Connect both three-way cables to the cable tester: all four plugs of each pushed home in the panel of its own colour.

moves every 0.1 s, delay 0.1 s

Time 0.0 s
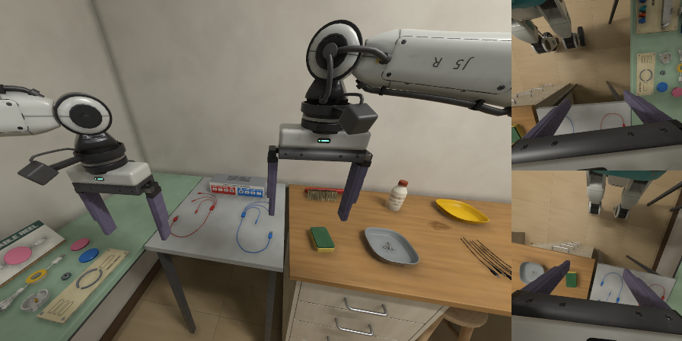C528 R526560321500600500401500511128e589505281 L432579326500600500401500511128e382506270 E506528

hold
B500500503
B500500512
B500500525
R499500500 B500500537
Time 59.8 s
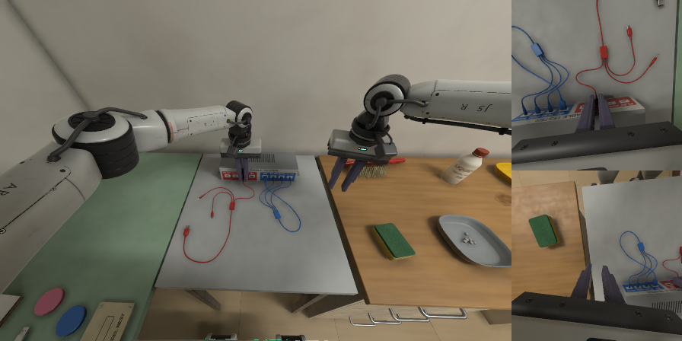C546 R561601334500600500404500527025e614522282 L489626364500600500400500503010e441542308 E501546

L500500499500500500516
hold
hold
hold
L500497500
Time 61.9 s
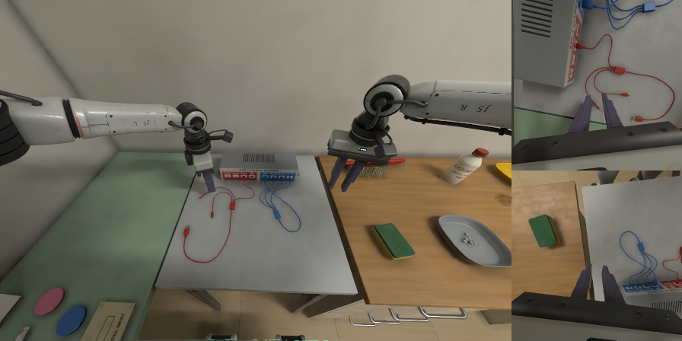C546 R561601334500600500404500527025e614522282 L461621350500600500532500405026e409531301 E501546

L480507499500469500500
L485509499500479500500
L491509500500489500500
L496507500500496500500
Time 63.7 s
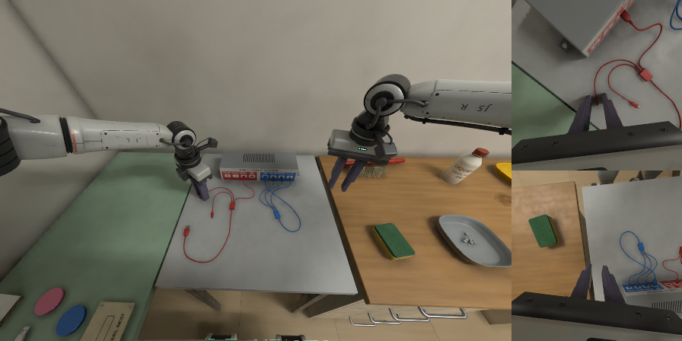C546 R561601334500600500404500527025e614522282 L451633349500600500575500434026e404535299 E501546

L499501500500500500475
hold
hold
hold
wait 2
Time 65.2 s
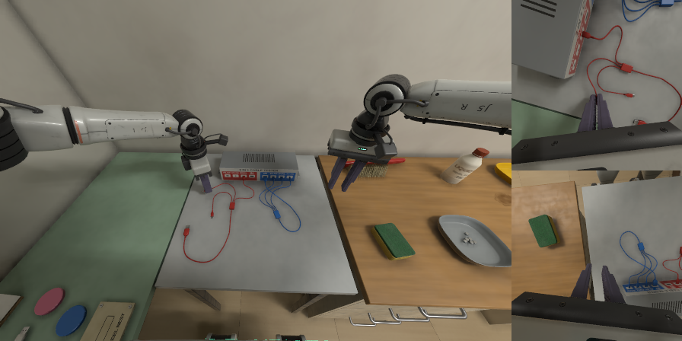C546 R561601334500600500404500527025e614522282 L458626351500600500533500406005e408533301 E501546

L517497503500549500500
L517498502500549500500e513500505
L516499502500549500500
L517500502500549500500
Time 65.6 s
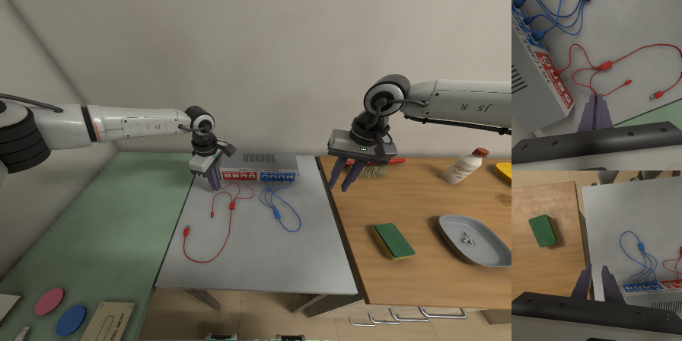C546 R561601334500600500404500527025e614522282 L466624352500600500460500408005e413534303 E501546

L518501501500549500500
L519501503500548500500
L519502505500545500500
L517503508501537500500
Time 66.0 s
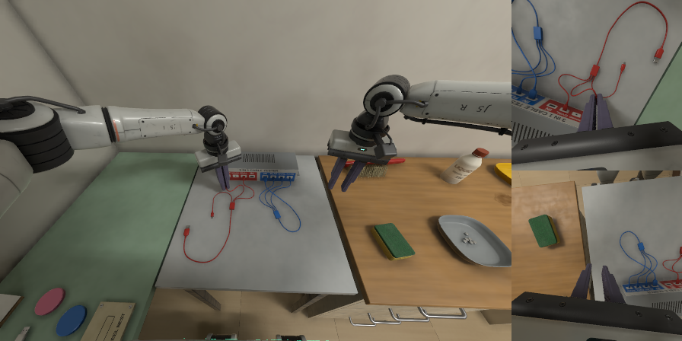C546 R561601334500600500404500527025e614522282 L474625353500600500409500460005e420536305 E501546

L514503512501527500500
L511502514500517500500
L506502512
L502501508
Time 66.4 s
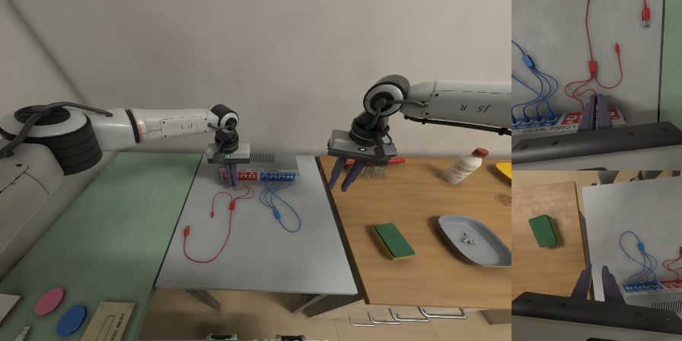C546 R561601334500600500404500527025e614522282 L480626358500600500400500502005e428539307 E501546

hold
hold
hold
L499500503
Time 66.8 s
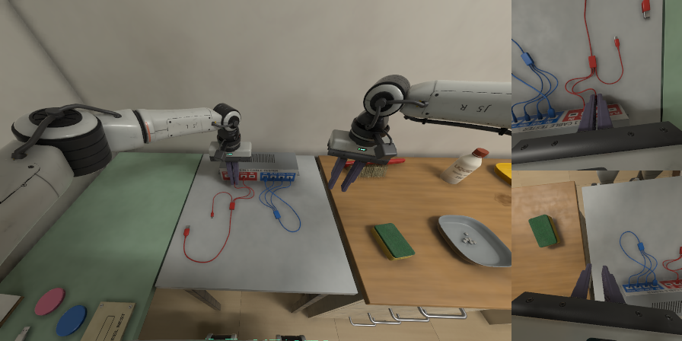C546 R561601334500600500404500527025e614522282 L481626360500600500400500503005e430540307 E501546

L500500504
L500500504
L500500505501501500500
L500500506
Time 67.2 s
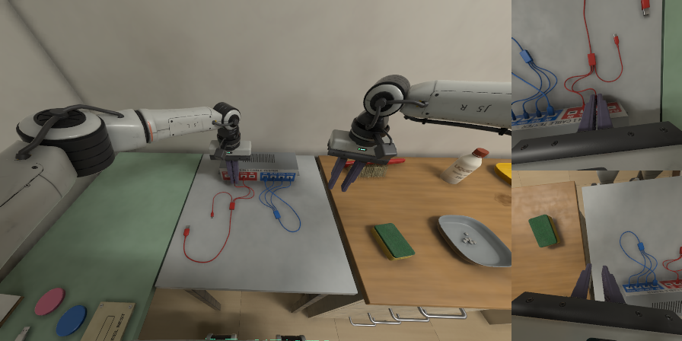C546 R561601334500600500404500527025e614522282 L480626361500600500400500503005e431541307 E501546

L500499507501500500500
L500499510502500500500
L499498513503500500500
L499498514504499500500
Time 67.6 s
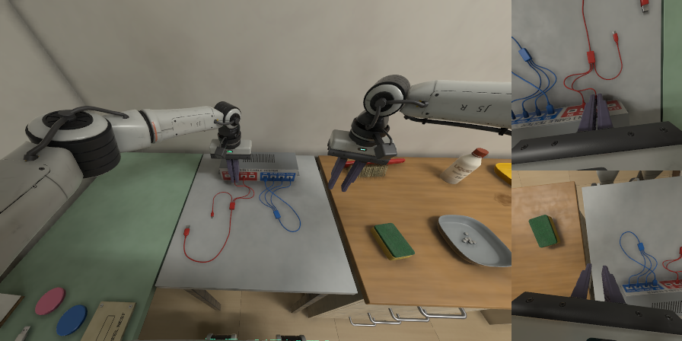C546 R561601334500600500404500527025e614522282 L481626363500600499400500504005e433541308 E501546

L499498516
hold
hold
L499499507503500499500
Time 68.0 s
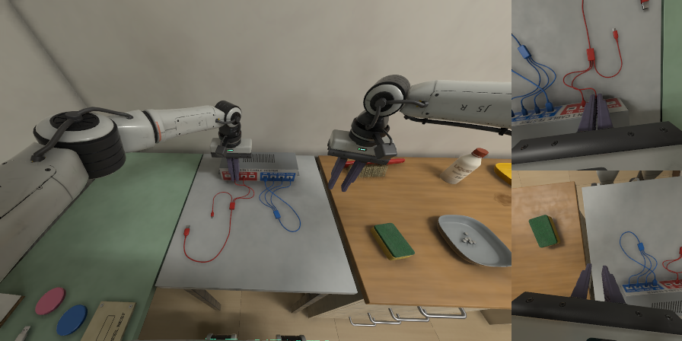C546 R561601334500600500404500527025e614522282 L481626364499600500400499503005e435542308 E501546

L499499503502500499500
L500499500501499500500
L500500498500499500500
hold
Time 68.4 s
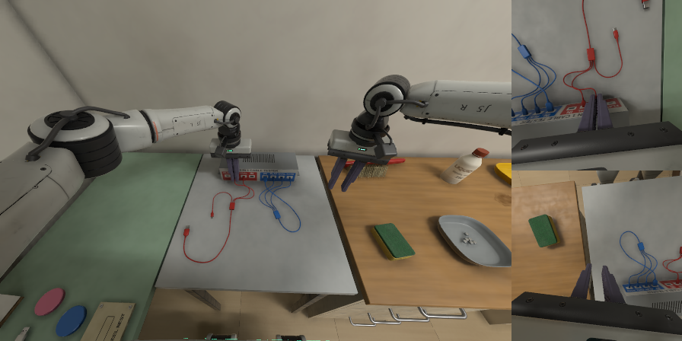C546 R561601334500600500404500527025e614522282 L481626364500600500400500503005e434541307 E501546

hold
L500500498499500500520
hold
hold
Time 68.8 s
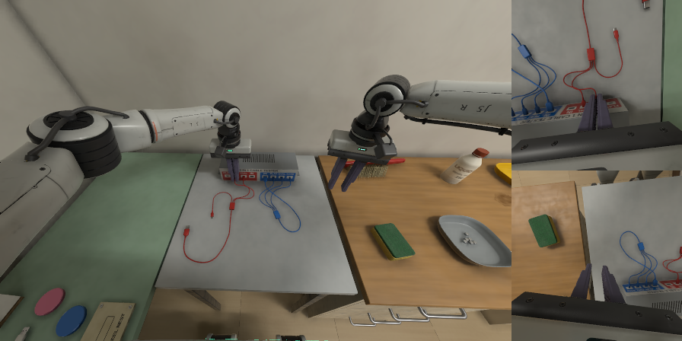C546 R561601334500600500404500527025e614522282 L481626364500600500400500503005e433541307 E501546

hold
hold
hold
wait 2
L500501488500500500490
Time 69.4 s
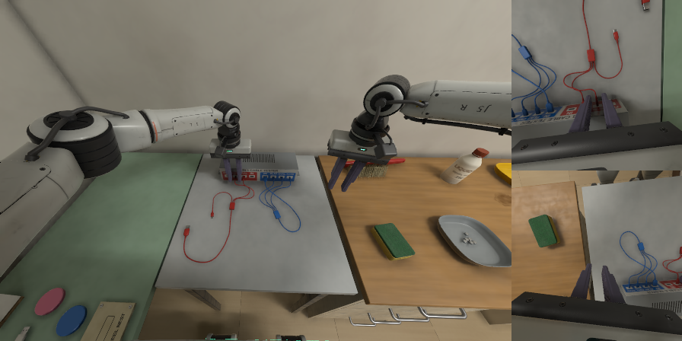C546 R561601334500600500404500527025e614522282 L481626363500600500400500503025e433542308 E501546

L500503477
L499502483
L500501494500500500500
L500500499
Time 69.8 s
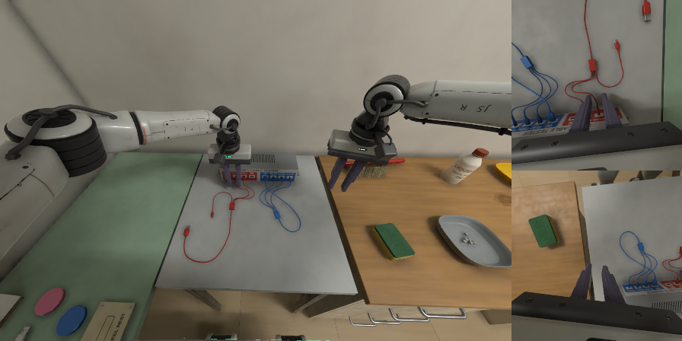C546 R561601334500600500404500527025e614522282 L481627357500600500400500503025e428540307 E501546

hold
hold
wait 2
L500500500500500500510
hold
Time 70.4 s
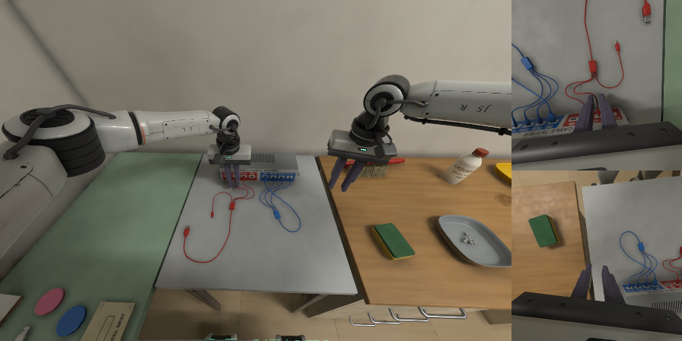C546 R561601334500600500404500527025e614522282 L480627357500600500400500503015e428540307 E501546

hold
hold
L500498500
L500493500
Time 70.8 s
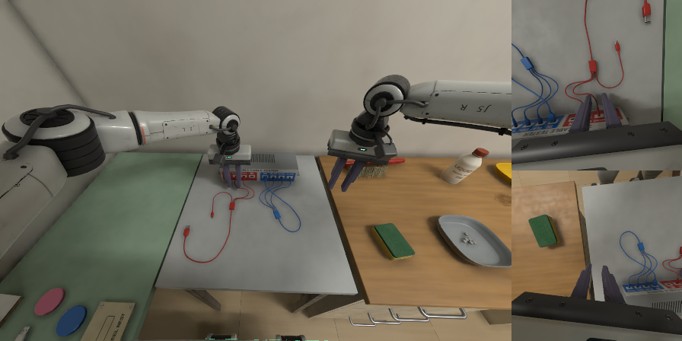C546 R561601334500600500404500527025e614522282 L480627357500600500400500503025e428540307 E501546

L500489495500498500500e495490500
L498488486500495500500e489486498
L496490481500483500500
L495493481500467500500
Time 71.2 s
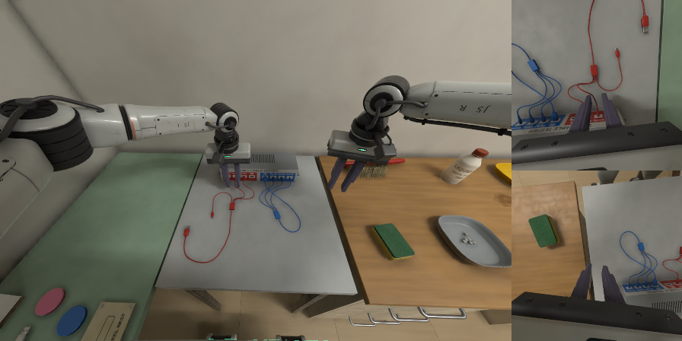C546 R561602334500600500404500527025e614522282 L480622353500600501400500496025e425536306 E501546

L494496483499456500500
L493499485499451500500
L493499487499450500500
L493499488500450500500e490492496
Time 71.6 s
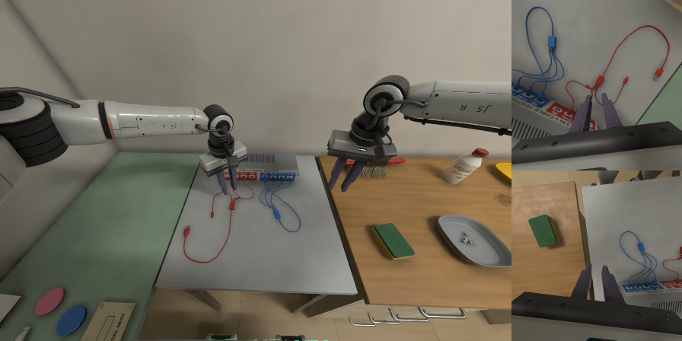C546 R561602334500600500404500527025e614522282 L477621346500600500424500435025e419533305 E501546

L492500489500449500500e491490496
L492500491500449499500
L492500491500450499500
L492501491499450500500
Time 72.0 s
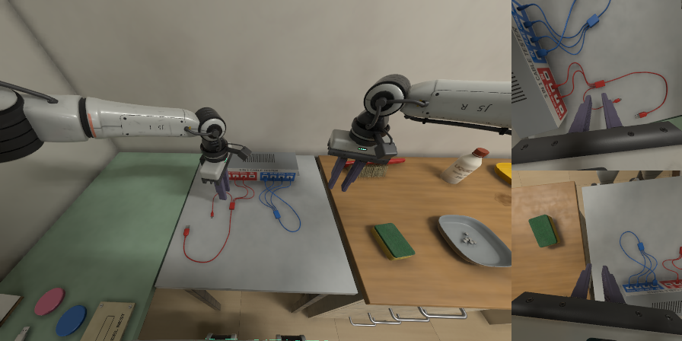C546 R561601334500600500404500527025e614522282 L474621341500600501491501400025e414529303 E501546

L491501492499450500500
L491501492500450500500
L491501491500450500500e493493496
L490501491500449500500e492491495
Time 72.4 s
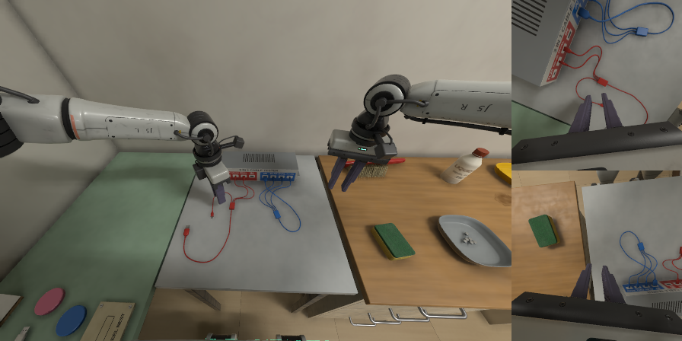C546 R561601334500600500404500527025e614522282 L470621338500600500562500422025e410528301 E501546

L489502491500451500500
L489504491500455500500
L490505492500461500500
L491507494499468500500
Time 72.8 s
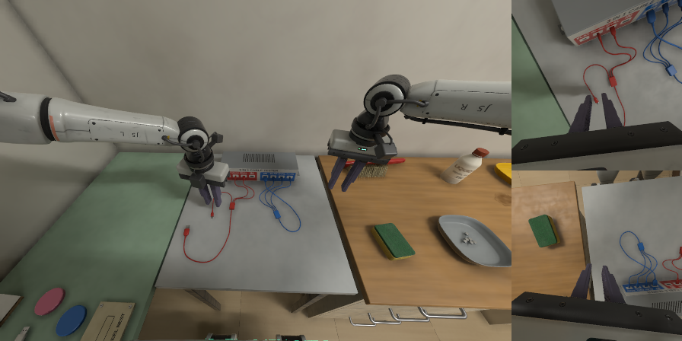C546 R561601334500600500404500527025e614522282 L465622334500600501598500482025e406525299 E501546

L494508496499477500500
L497508497500487500500
L498506499500495500500
L499503499
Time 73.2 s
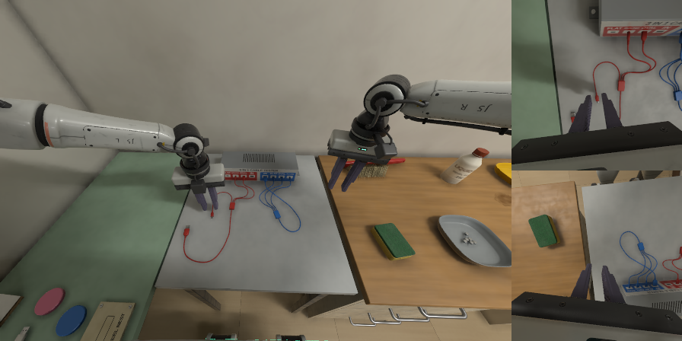C546 R561601334500600500404500527025e614522282 L463625332500600500599500511025e404526298 E501546

L500501500
hold
hold
L501505499
L501511498
